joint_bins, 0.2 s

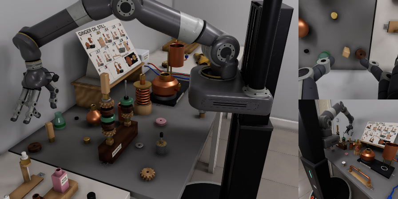R joints -16 59 -11 58 -9 82 -94, 744 147 947, -8 5 -100, 27 96 2, 64, tips 0 -47 176, 30 121 160, 0 41 178, -30 125 157. Torso joints 803. Base. Camera 166 1052 1477, 14 -88 -44, -99 -16 0

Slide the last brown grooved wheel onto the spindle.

126 148 132 98 119 130 111 108 128 128 128 128 128 128 128 128 128 128 128 128 128 128 128 128
